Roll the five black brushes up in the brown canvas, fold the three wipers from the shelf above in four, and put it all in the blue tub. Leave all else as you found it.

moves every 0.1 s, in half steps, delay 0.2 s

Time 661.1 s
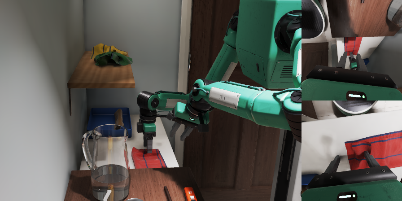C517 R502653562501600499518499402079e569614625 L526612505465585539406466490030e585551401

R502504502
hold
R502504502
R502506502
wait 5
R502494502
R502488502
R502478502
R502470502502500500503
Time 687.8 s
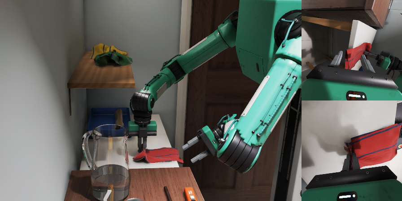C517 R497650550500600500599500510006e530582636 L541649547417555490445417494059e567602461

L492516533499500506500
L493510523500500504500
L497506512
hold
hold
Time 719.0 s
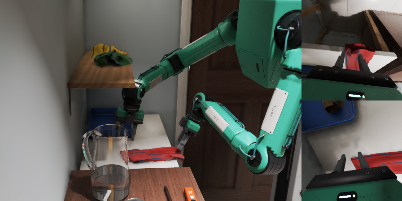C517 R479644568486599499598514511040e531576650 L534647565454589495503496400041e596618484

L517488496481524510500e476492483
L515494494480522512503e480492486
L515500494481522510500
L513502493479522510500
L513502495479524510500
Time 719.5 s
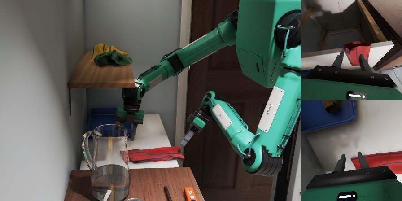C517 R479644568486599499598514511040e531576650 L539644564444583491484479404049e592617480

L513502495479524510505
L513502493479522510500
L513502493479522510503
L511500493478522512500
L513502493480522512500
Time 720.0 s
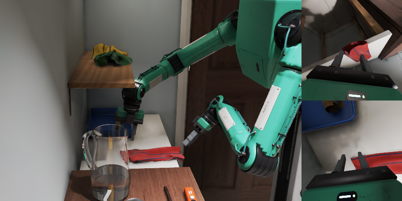C517 R479644568486599499598514511040e531576650 L542644562435575489466458416054e587615476

L513502495481522510500e475490487
L511502495479522510505
L511504493477522509500
L509508493477520511500
L507510495477518511500
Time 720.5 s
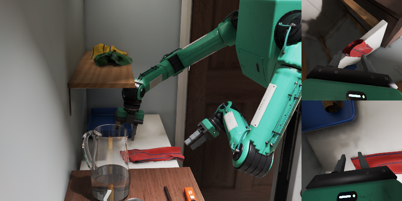C517 R479644568486599499598514511040e531576650 L545645561425565490455439435062e582613473

L503512494476516513504
L500514496474514513500
L498518496474514513500
L498518496474514513500e481492510
L499516494474514513504e489496509
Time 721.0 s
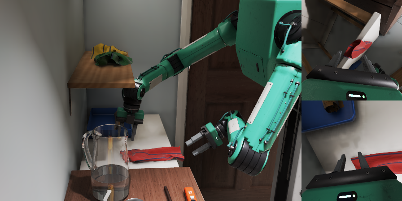C517 R479644568486599499598514511040e531576650 L546649560416554489454421459066e578611473

L499516494474514513500e508504503
L501516494476512513500e514506502
L500514496478510512500e512506501
L500510498483508508500e514506500
L500508498489506507500e515506496
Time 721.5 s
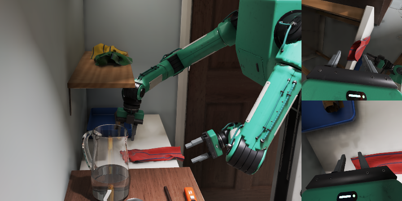C517 R479644568486599499598514511040e531576650 L545654558409540489462409486070e578611475

L500504498494504503500e511504495
hold
hold
hold
L492498497
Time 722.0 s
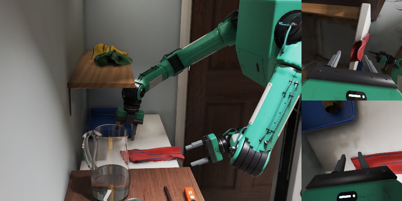C517 R479644568486599499598514511040e531576650 L545656558407534490466406497070e581612475

L482498496
L472498497
L466496496
L462496496
L460496495500500500496
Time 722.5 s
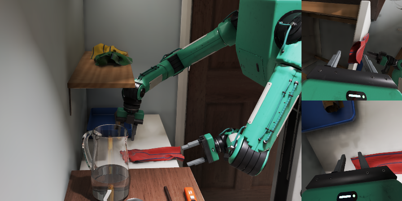C517 R479644568486599499598514511040e531576650 L540655558407534490466406497070e579612474

L466496496
L476496497500500502496e482490498
L486494496
L494494497500500500496
L502494500
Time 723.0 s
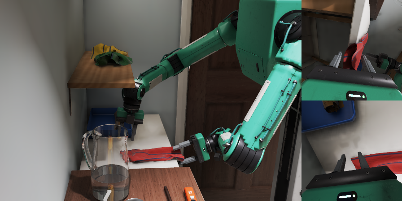C517 R479644568486599499598514511040e531576650 L531655557406534490467406497062e575609473

L504492500500500500496
L504492498
L504494498500500500496
L506494501
L506494501500500500496
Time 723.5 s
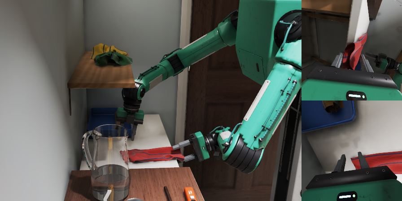C517 R479644568486599499598514511040e531576650 L531653557407534490466406497050e574609473

L504494500
L502494498500500500496
hold
L500498498500500500496
hold
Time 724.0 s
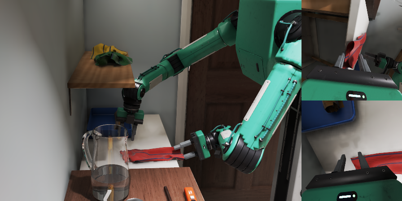C517 R479644568486599499598514511040e531576650 L531652557407534490466406497042e574609473

L502498500500500502496
hold
L502498498502500500496
hold
L500498498500500500496
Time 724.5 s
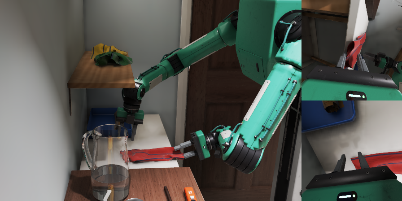C517 R479644568486599499598514511040e531576650 L531652557406534490466406497030e574609473

hold
L502498500500500500496
hold
L502500500500500500496
hold
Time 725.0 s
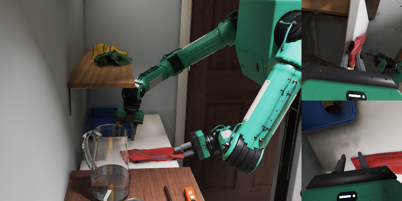C517 R479644568486599499598514511040e531576650 L531652557406534490466406497022e574609472

L502498498500500500496
hold
L502498498500500500496
hold
hold
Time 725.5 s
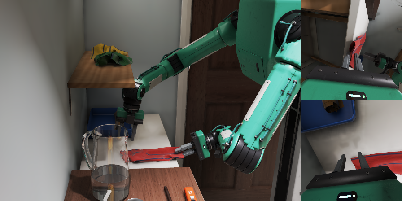C517 R479644568486599499598514511040e531576650 L531652557407534490466406497010e574609472

L500498500500500500497
hold
L502498500500500500497
hold
L502498498
